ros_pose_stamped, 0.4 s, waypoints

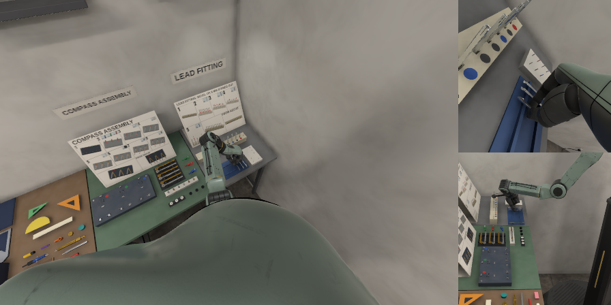R 599 107 824, -24 -22 -95, 60 -80 3, 0, tips 19 49 148, 22 68 151, 8 53 79, -13 50 71. Base. Head 14 56. Camera 98 17 1689, 54 14 -83, 25 -97 0
pose: {position: {x: 0.5987, y: 0.1074, z: 0.8239}, orientation: {x: 0.936, y: 0.312, z: -0.149, w: 0.067}}
gripper: {position: 0.0000}
thumb: {thumb_x: 0.0191, thumb_y: 0.0487, thumb_z: 0.1483}
index: {index_x: 0.0217, index_y: 0.0680, index_z: 0.1505}
middle: {middle_x: 0.0084, middle_y: 0.0526, middle_z: 0.0785}
ring: {ring_x: -0.0134, ring_y: 0.0498, ring_z: 0.0707}
base: {forward: 0.0000, left: 0.0000, turn_left: 0.000}
head: {pan: 0.250, tilt: 0.980}

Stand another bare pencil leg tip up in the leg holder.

pose: {position: {x: 0.5984, y: 0.1179, z: 0.8482}, orientation: {x: 0.946, y: 0.317, z: -0.063, w: 0.024}}
gripper: {position: 0.0003}
thumb: {thumb_x: 0.0201, thumb_y: 0.0528, thumb_z: 0.1469}
index: {index_x: 0.0231, index_y: 0.0609, index_z: 0.1479}
middle: {middle_x: 0.0084, middle_y: 0.0537, middle_z: 0.0758}
ring: {ring_x: -0.0134, ring_y: 0.0507, ring_z: 0.0681}
base: {forward: 0.0003, left: 0.0000, turn_left: 0.000}
